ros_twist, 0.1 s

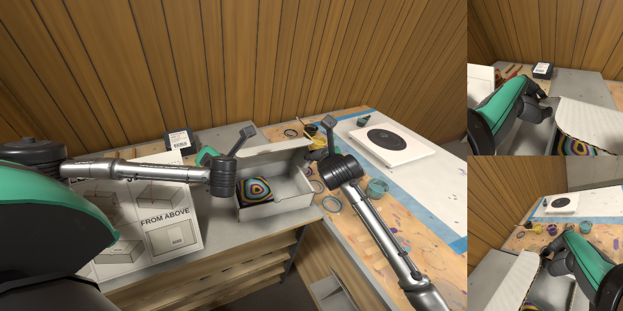R 599 71 183, 41 68 -61, 80 -59 -12, 0, tips 8 43 122, 18 55 127, 6 45 63, -10 43 56, -22 42 50. L 448 283 182, 59 -1 -81, -17 -98 -12, 5, tips 15 -32 124, 15 -62 126, 6 -43 77, -10 -40 66, -21 -39 59. Base. Head 29 40. Camera 92 40 602, 64 37 -67, 48 -88 -2

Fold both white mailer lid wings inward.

right_twist: {linear: {x: 0.017, y: 0.005, z: 0.002}, angular: {x: 0.00, y: 0.00, z: 0.00}}
right_gripper: {position: 0.000}
right_thumb: {thumb_x: 0.000, thumb_y: 0.000, thumb_z: 0.000}
right_index: {index_x: 0.000, index_y: 0.000, index_z: 0.000}
right_middle: {middle_x: 0.000, middle_y: 0.000, middle_z: 0.000}
right_ring: {ring_x: 0.000, ring_y: 0.000, ring_z: 0.000}
right_little: {little_x: 0.000, little_y: 0.000, little_z: 0.000}
left_twist: {linear: {x: -0.008, y: 0.016, z: 0.011}, angular: {x: 0.03, y: 0.14, z: -0.01}}
left_gripper: {position: 0.002}
left_thumb: {thumb_x: 0.000, thumb_y: 0.000, thumb_z: 0.000}
left_index: {index_x: 0.000, index_y: 0.000, index_z: 0.000}
left_middle: {middle_x: 0.000, middle_y: 0.000, middle_z: 0.000}
left_ring: {ring_x: 0.000, ring_y: 0.000, ring_z: 0.000}
left_little: {little_x: 0.000, little_y: 0.000, little_z: 0.000}
cmd_vel: {linear: {x: 0.000, y: 0.000}, angular: {z: 0.00}}
head: {pan: 0.00, tilt: 0.00}
